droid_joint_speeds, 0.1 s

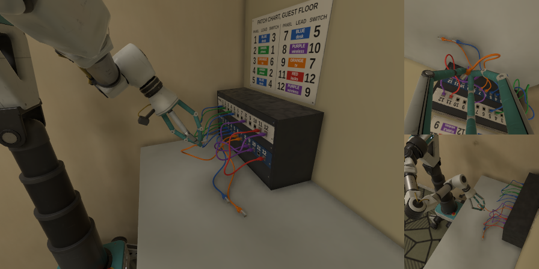R joints 91 49 -125 137 29 -72 20, 519 -139 999, 54 1 -84, 7 100 6, 7, tips 0 -22 198, 4 1 199, -4 0 199. Torso joints 488. Base. Camera 395 -685 1262, 22 89 -40, 96 -27 -6

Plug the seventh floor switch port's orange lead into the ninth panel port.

[0.09, -0.06, 0.03, -0.23, -0.17, 0.49, -0.50, 0.93, 0.000, 0.000, 0.000, 0.000, 0.000, 0.000, 0.000, 0.000, 0.000, 0.003, 0.000, 0.000, 0.00]
